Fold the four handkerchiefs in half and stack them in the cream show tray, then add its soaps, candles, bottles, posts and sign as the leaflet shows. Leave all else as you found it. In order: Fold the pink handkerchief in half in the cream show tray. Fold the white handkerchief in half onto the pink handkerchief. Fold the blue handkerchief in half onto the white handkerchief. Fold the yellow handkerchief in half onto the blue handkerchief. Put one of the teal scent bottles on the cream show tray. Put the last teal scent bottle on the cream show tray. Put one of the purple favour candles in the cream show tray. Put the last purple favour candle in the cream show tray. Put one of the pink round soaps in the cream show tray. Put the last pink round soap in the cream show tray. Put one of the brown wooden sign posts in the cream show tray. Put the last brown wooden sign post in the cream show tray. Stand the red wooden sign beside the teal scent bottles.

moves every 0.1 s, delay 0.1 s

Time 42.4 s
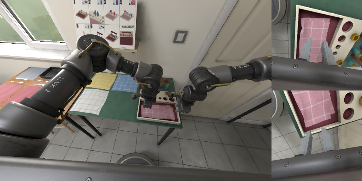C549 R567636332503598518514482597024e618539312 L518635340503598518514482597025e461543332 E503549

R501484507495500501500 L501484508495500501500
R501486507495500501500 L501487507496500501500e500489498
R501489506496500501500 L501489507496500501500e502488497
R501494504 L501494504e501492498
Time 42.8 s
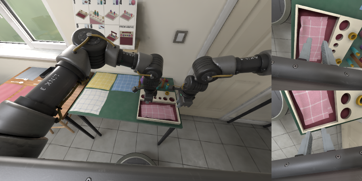C549 R568630335502599511514489598024e619535311 L519630343502599512515488598025e461539331 E503549

hold
L500500500
hold
R500501500
R502505503499500500500
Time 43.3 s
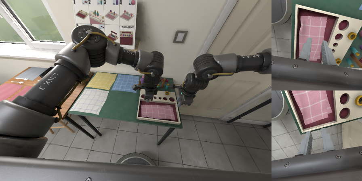C549 R568629336502599510514490598024e619535311 L519629343501599510515490598025e461537331 E503549

R504510506498500500495
R506514508
R507517509498500500492
R507520509498500500500
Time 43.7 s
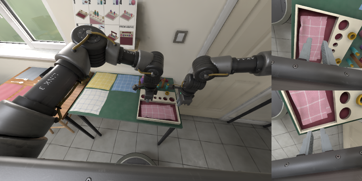C549 R570634338502600508514492599016e619537311 L519629343501599510515490598025e461537331 E503549

R507521510498500501496e499512503
R506523510498501501500
R506525509497501500497
R505526508497500500500
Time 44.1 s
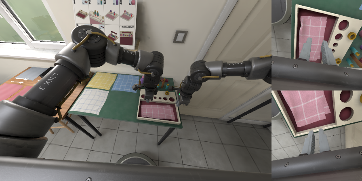C549 R573645343501600503515497599008e618545314 L519629343501599510515490598025e461537331 E503549

R504526506
R502527505498500501500
R501526505498500501492
R501524504
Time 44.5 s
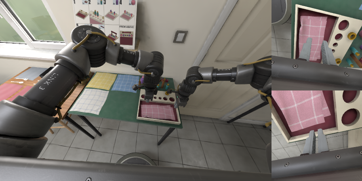C549 R574655345500600500515500599002e616551315 L519629343501599510515490598025e461537331 E503549

R500522503
R500520502
R500517502e495510503
R500511501e496506503
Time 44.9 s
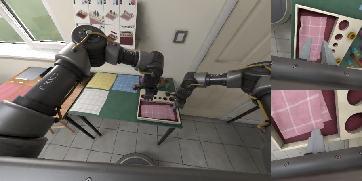C549 R575665347500600499515501599000e614559317 L519629343501599510515490598025e461537331 E503549

R500507500e498503501
R500504500
R500503500
R500503499
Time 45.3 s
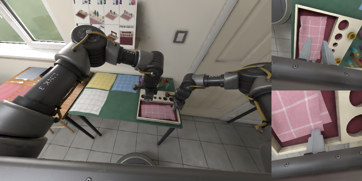C549 R575668347500600499515501599000e613560317 L519629343501599510515490598025e461537331 E503549

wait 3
R500501500
R499502500
R499502502
R499502505
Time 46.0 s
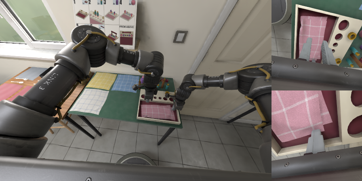C549 R575668347500600500515500599000e613561318 L519629343501599510515490598025e461537331 E503549

R498502506
R498502506
R499502506 L500500500
R499502506
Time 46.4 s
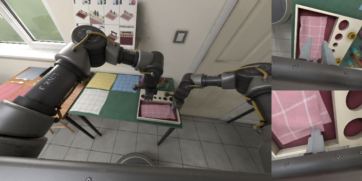C549 R574668349500600499515501599000e611561318 L519629343501599510515490598025e462537331 E503549

R499502506
R498502506
hold
hold
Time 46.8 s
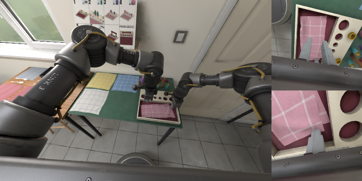C549 R573668352500600499515501599000e610561319 L519629343501599510515490598025e461537331 E503549

hold
R501502498
R501502495
R501502494
R501502493
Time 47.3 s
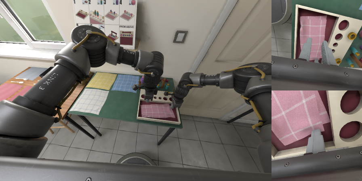C549 R573668350500600500515500599000e611561319 L519629343502599510515490598025e462537331 E503549

R501502493
R501502493
R501502493
R501501493
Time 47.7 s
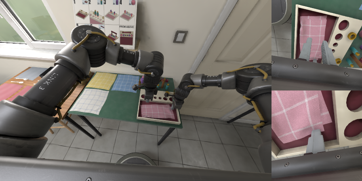C549 R573668348500600500515500599000e612561318 L519629343501599510515490598025e461537331 E503549

R501499495
R501495498
R501487500
R500478499500500500514
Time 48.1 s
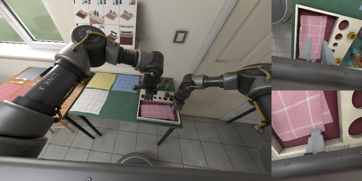C549 R574667346500600499515501599000e613561317 L519629343501599510515490598025e461537331 E503549

R498469497500500500511
R496462495500500500522e503473497
R494458493e504469496
R493455491500500500522e503470495
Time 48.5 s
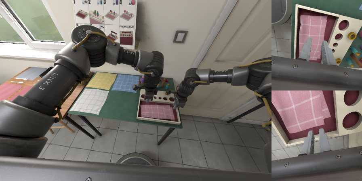C549 R573653345500600500515500599011e616549315 L519629343501599510515490598025e461537331 E503549

R492456489e503471494
R493460489499500499511
R494465489
R494473490
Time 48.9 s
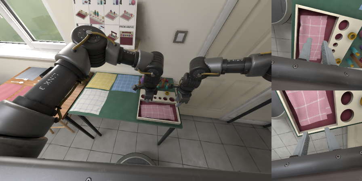C549 R570634341500600500515500599040e617537313 L519629343501599510515490598025e461537331 E503549

R496485493
hold
hold
hold
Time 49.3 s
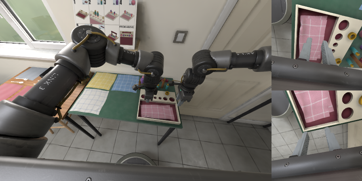C549 R569629338501600500515500599040e617535312 L519629343501599510515490598025e461537331 E503549

L491500502
R500500500 L483500505499500500500
L477501506
L475502507499500500503
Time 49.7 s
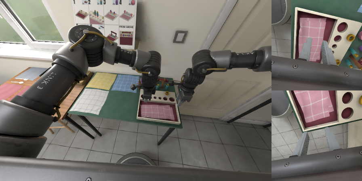C549 R568629338501600499515500599040e617535312 L515629344501600510515490598025e458537332 E503549

L472503507498500500500
L470503508
L469504508498500501500
L467505509e472500503
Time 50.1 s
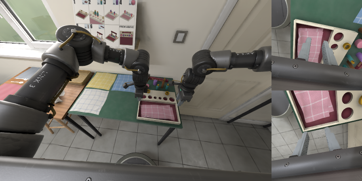C549 R569629338501600499515501599040e617535312 L502630348502600508515492599028e444538335 E503549

L465506509498500500500e470500502
L464506510498500500500e469501501
L463508510498500500503e470502500
L462509510498500501500e469505500
